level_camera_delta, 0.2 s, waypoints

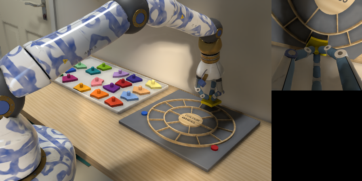R 277 476 937, 18 97 17, -53 -5 85, 9, tips 0 -13 146, 11 6 145, -10 6 146. Base. Camera 543, 1 44 90, 100 -3 0

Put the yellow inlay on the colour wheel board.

R499509500501501500491t500508496i491493495m509494495 B500500500
